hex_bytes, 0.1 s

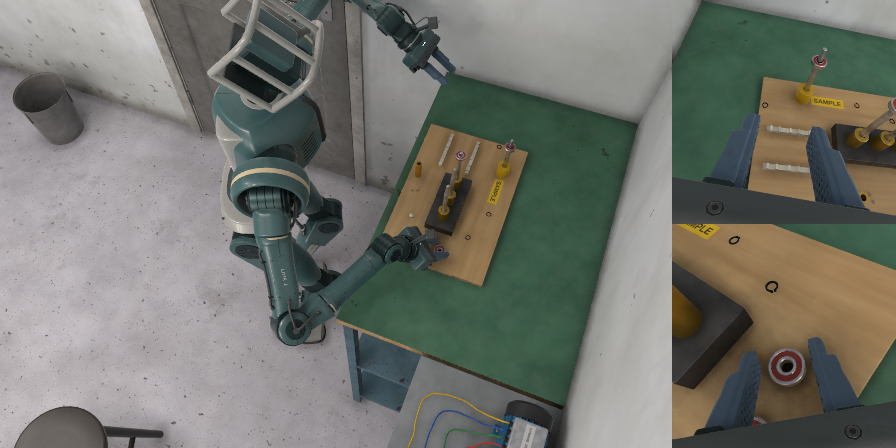R 188 1568 795, 70 64 32, 41 0 -91, 39. L 220 1336 1200, 72 59 -37, -47 1 -88, 39. Base. Camera 1601, -5 87 49, 100 6 0

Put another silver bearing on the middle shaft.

7FF7FC807800800800A47800800800800800800A51800800800
